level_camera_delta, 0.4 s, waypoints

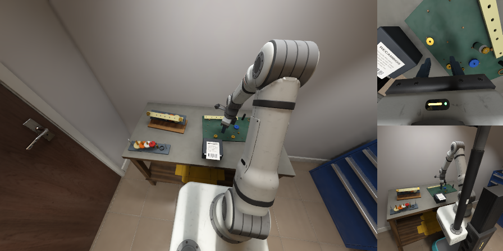R 236 648 503, -1 100 -1, 55 1 84, 48. Base. Head 8 51. Camera 746, 0 77 63, 100 0 0

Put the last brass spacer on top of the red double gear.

R613523523500512499500 B500500500 E500500
